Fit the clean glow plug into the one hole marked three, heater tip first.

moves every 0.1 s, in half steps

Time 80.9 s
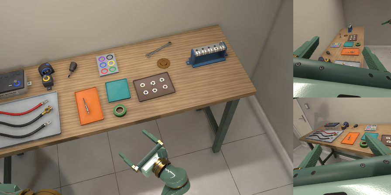C556 R473743365429506570570498572110e474751266 L320703392585507552545540420110e234753336

hold
B501498501
B502492504
B504485507
B506477511
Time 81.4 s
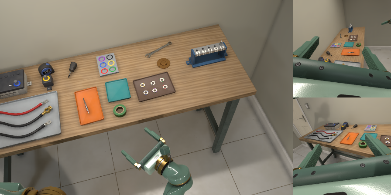C556 R476743367428506569569498573110e478751268 L322703393585507553546540421110e237753335

B508470515
B510463518
B512456521
B514450524
B515446526
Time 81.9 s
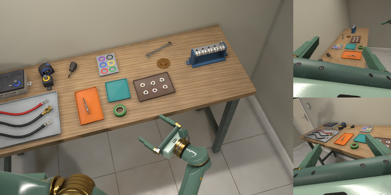C556 R492743382423506563563498578110e499751282 L337703396580507559552540425110e254753332

B516442528
B518438530
B519435532
B519434532
R500500500 L500500500 B519434532
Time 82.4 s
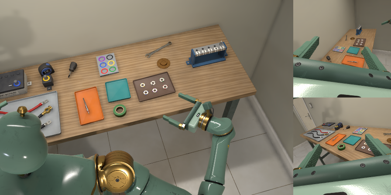C556 R513743406416506554554498584110e531751306 L358703402573507568560540431110e282753329

B519434532
B518436531
B517438530
B516442528
B515446526
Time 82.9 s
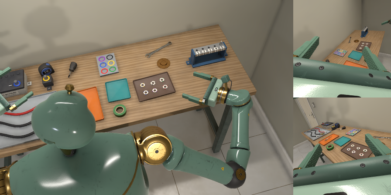C556 R531743431411506544544498590110e560751335 L377703410565507575567540438110e310753330

B514451524
B512456521
B510462518
B508470515
B507478511
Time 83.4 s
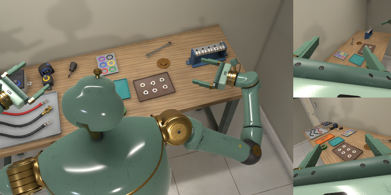C556 R541743448408506538538499592110e578751355 L389703417560507580571541443110e329753332

B504485507
hold
hold
hold
hold
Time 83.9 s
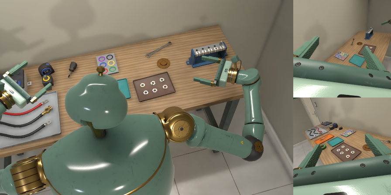C556 R542743450407506537537498593110e581751359 L390703417559507580572540443110e332753333

hold
hold
hold
hold
hold
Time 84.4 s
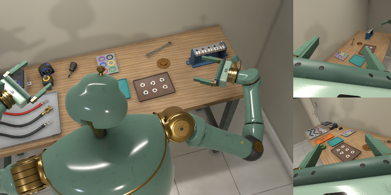C556 R542743450408506538537498593110e581751359 L390703418559507580572540443110e332753333

R475506502506494494496
R447514506512488490491
R417520512518482483500
R402526514522476478496
R393528515525474476500
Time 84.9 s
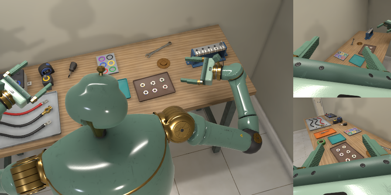C556 R523748453404514525522481596097e581751366 L390703418559507580572540443110e332753333

R390530515525474476496
R389530513524474475500
R391530512526474474496
R392528507528472474500
R392528504530470473495
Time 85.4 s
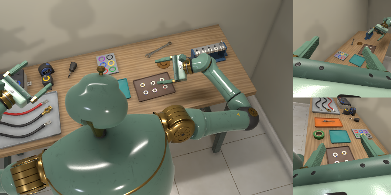C556 R494756456406533506491457590084e581745387 L390703418559507580572540443110e332753333

R396528499531470470500e474478591
R400528494532470469496e453510586
R399524488534466468500e436526585
R398522483535464465496e426522587
R401522477536464464500e420514586
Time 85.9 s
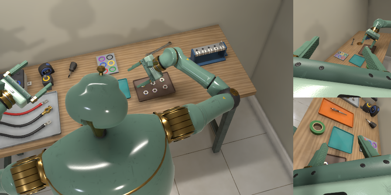C556 R470763454418556493455443569076e568746410 L390703418559507580572540443110e332753333

R406520473536464464495
R412518472537464466500
R415516470537464466496
R417516468536464464500
R418514470536462464496
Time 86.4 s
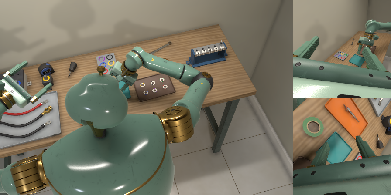C556 R444769446446584493418449524063e544745431 L390703418559507580572540443110e332753333

R420518469536462467500
R420522469536464467496
R420526469536464467500
R420532469536464464495
R420544469536464464500
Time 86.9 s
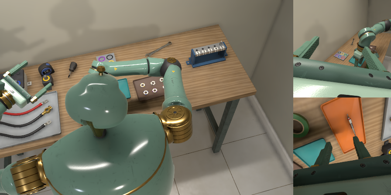C556 R423777438475596509404477481054e512733442 L390703418559507580572540443110e332753333

R421550468536464467496
R437544474528470474500e389460484
R456532481520478482500e420460483
R477516491511488491500e457474490
hold
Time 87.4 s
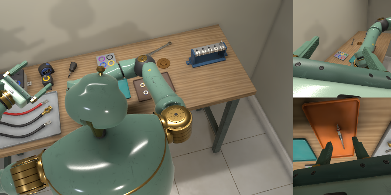C556 R410786433490597524409501460050e486724439 L390703417559507580572540443110e332753333

R499500498
hold
R501500497498500501475
R505510497498502501500
R510522493
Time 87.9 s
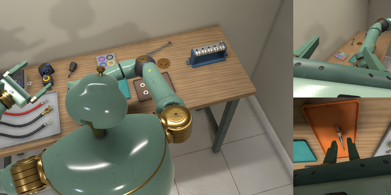C556 R411787433490597523408500460025e486724439 L390703418559507580572540443110e332753333

R511532491500502500500
R511536491e499508498
R507532493e500500500
R503520498
hold
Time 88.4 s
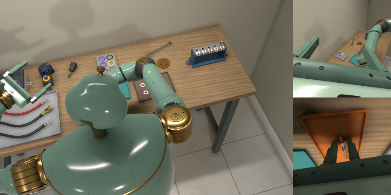C556 R413795432490597524408500461025e486727438 L390703418559507580572540443110e332753333

R500502500
R500500500500500500475
hold
hold
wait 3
R501478497499504503500
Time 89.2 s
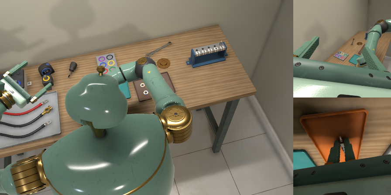C556 R413795432490597524408500461013e486727438 L390703418559507580572540443110e332753333

R502456499497508507500
R514434507493516514500
R530424516489524519500
R551428531486532526500
R571442542484536530500e625514516
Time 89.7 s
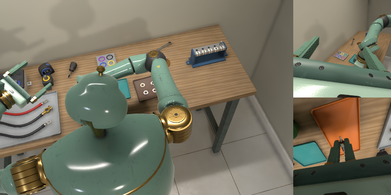C556 R418779435480596520404484478013e499722443 L390703417560507580572540443110e332753333

R581450550482538534500
R582452551482540534500
R582452551483540533500
R582452551483540533500
R583452550483540533500
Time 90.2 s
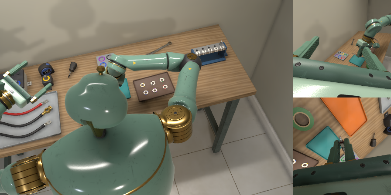C556 R439766448457589516412455516013e535727440 L390703418560507580572540443110e332753332

R583452550482538534500
R585452552482538534500
R586456551483540535500
R590462549483542535500
R593468547481542537500
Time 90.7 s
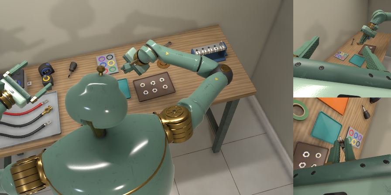C556 R462754462438575522442437552013e563728424 L390703418560507580572540443110e332753332

R596474544481544537500
R599482540481544537500
R601488537481542537500
R600494535481542537500
R601496534481542537500
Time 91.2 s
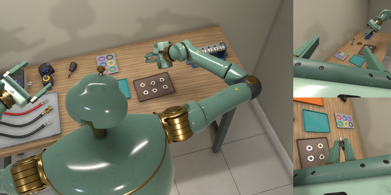C556 R488750472427558537490438577013e582717403 L390703417560507580572540443110e332753332

R601496534481542537500
R604498534481544537500
R607500535481546537500
R608498537481546537500
R607498535482544538500
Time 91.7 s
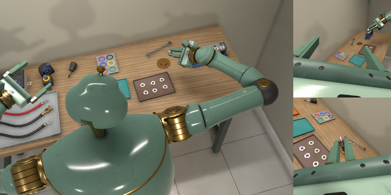C556 R516749481430542558541457580013e587705389 L390703417560507580572540443110e332753332

R606500533482544538500
R606500533481544537500
R607500532481544537500
R605500532483542535500
R583500524485534529500
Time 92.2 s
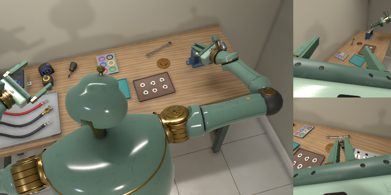C556 R544749490444531577578489561013e589708381 L390703418560507580572540443110e332753332

R557500518489524519500
R530498509495514511500
hold
hold
hold
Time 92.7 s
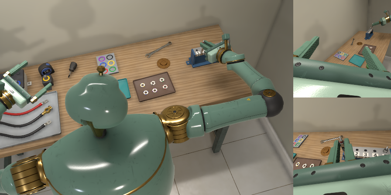C556 R552749493450530582585500552013e590708380 L390703418559507580572540443110e332753332

hold
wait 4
R507500510
R516500525
R526502540
R535502549
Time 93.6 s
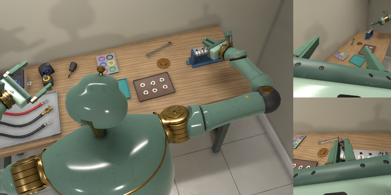C556 R556750499450530581585500552013e589709385 L390703418559507580572540443110e332753332

R537502552500502500500
R536504551
R528510539
R518516524
R509520511
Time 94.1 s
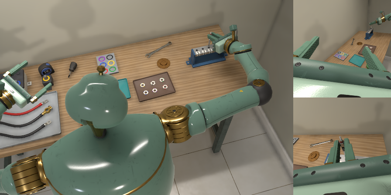C556 R563753509450530582585500552013e586713395 L390703418559507580572540443110e332753332

R502522503
R500528500
R499534498
R501536497
R501534497
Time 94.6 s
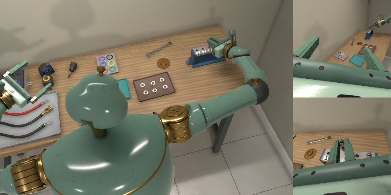C556 R563760509451530582586500552013e584715398 L390703418559507580572540443110e332753332

R500528500
R499520498497500499500
R499508498
R499502498
hold
hold
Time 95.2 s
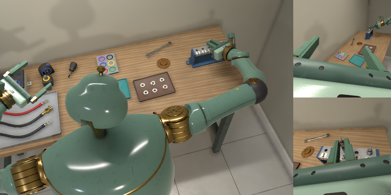C556 R563765509451531582586500551013e584717399 L390703418559507580572540443110e332753332

R501500497
R501504497
R501510497
R501514497
R501522497
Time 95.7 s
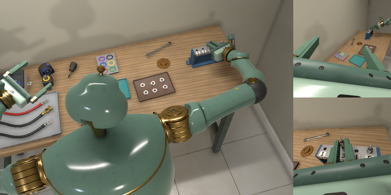C556 R564767509451530582586500551013e583717400 L390703418559507580572540443110e332753332

R501526497
R498528497
R499516498
R498508497
hold
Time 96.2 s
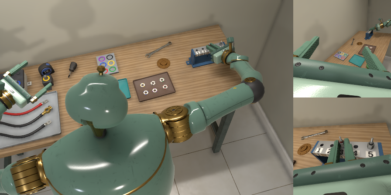C556 R564771509451530582586500551013e582719402 L390703418559507580572540443110e332753332

hold
R498500497500498500512
hold
R501498497
R507492488
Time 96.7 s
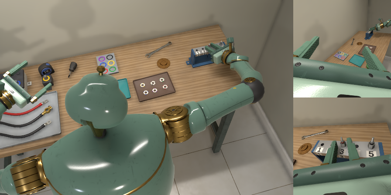C556 R564771509451530582585500552025e582719402 L390703418559507580572540443110e332753332

R513484480
R522468464
R527452454
R532436447
R532430447e521462434
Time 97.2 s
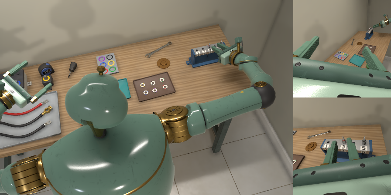C556 R569762499451530582586500552025e587712391 L390703418560507580572540443110e332753332

R526442456
R519458471
R509476485
hold
hold
